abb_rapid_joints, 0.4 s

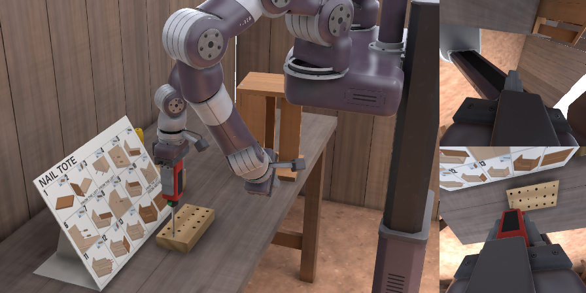R joints -46 82 12 54 -1 31 47, 405 162 944, 1 0 -100, 0 -100 0, 46. L joints 58 64 39 108 57 26 -120, 146 173 1007, -5 -76 -64, 4 -65 76, 0. Torso joints 978. Base. Camera -185 1350 1663, 33 -84 -42, -93 -36 0
T_ROB_R: MoveAbsJ [-45.6,81.9,11.9,53.9,-0.9,31.5,46.6], vmax, fine, tool0;
T_ROB_R: g_MoveTo 46.1;
T_ROB_L: MoveAbsJ [57.6,64.3,38.5,108.2,56.6,26.0,-119.7], vmax, fine, tool0;
T_ROB_L: g_MoveTo 0.0;
Set_torso [978.2];
Set_base [0.0,0.0,0.0];

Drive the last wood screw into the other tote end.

T_ROB_R: MoveAbsJ [-45.7,79.1,12.8,56.4,-1.1,31.0,46.9], vmax, fine, tool0;
T_ROB_R: g_MoveTo 36.0;
T_ROB_L: MoveAbsJ [57.7,64.2,38.7,108.3,56.7,25.9,-119.8], vmax, fine, tool0;
